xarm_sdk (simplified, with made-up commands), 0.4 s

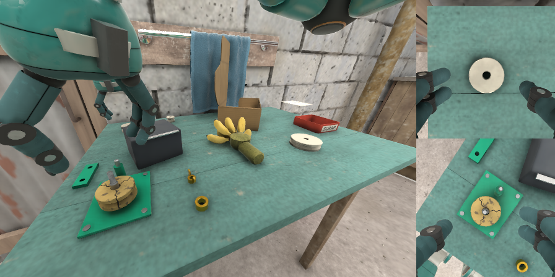R 374 64 119, 24 23 -94, 69 -73 -1, 74, tips 0 -46 145, 12 45 147, -12 45 147. L 726 136 73, 36 2 -93, 5 -100 0, 76, tips 0 47 146, 12 -46 147, -12 -46 146. Base. Head -15 26. Camera 186 -24 203, 87 -24 -43, -26 -97 0
right.set_servo_cartesian([373.7, 63.8, 119.3, -179.5, -19.5, 43.3])
right.set_gripper_position(496)
right.move_thumb(0.0, -46.0, 145.5)
right.move_index(11.5, 44.7, 146.6)
right.move_middle(-11.5, 44.7, 146.6)
left.set_servo_cartesian([725.6, 136.5, 72.9, 179.9, -21.1, 3.0])
left.set_gripper_position(510)
left.move_thumb(0.0, 46.6, 145.7)
left.move_index(11.5, -46.2, 146.6)
left.move_middle(-11.5, -46.2, 146.5)
base.move(0.0, 0.0, 0.0)
head.move(-15.1, 25.7)

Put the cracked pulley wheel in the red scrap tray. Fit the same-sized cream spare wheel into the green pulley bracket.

right.set_servo_cartesian([374.8, 66.6, 110.2, -179.9, -19.5, 41.7])
right.set_gripper_position(502)
right.move_thumb(0.0, -46.6, 145.5)
right.move_index(11.5, 45.1, 146.7)
right.move_middle(-11.5, 45.1, 146.7)
left.set_servo_cartesian([729.5, 135.4, 65.2, 179.9, -21.1, 3.0])
left.set_gripper_position(513)
left.move_thumb(0.0, 46.8, 145.7)
left.move_index(11.5, -45.9, 146.6)
left.move_middle(-11.5, -45.8, 146.5)
base.move(-0.1, -0.1, 0.0)
head.move(-15.3, 25.7)
